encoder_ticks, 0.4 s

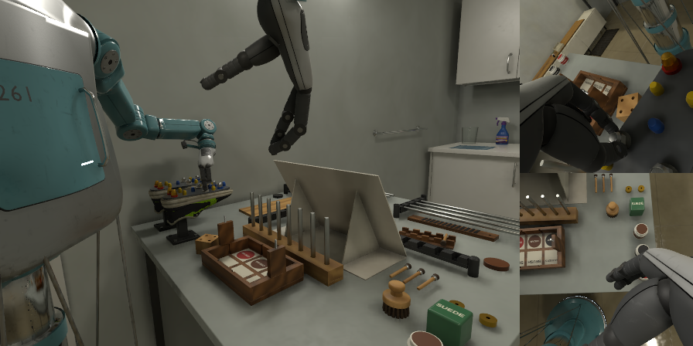R joints 84 18 -70 82 -84 95 -115, 413 -6 423, -72 23 -66, 69 19 -70, 96, tips 15 -12 123, 21 106 124, 4 106 125. L joints -30 51 47 68 90 -102 -115, 150 601 184, 0 0 -100, -33 94 0, 4, tips 17 -33 124, 20 -59 126, 6 -45 62. Torso joints 477. Base. Camera 482 -394 416, -13 97 -18, 99 13 -4
2999,2249,1256,2977,1089,3130,736,96,15,-12,123,21,106,124,4,106,125,1706,2627,2584,2818,3075,893,736,4,17,-33,124,20,-59,126,6,-45,62,477,0,0,2048

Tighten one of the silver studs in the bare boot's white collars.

2999,2248,1256,2977,1090,3130,736,96,15,-12,123,21,106,124,4,106,125,1713,2634,2575,2807,3073,886,725,8,15,-31,124,21,-61,126,6,-45,62,477,0,0,2048
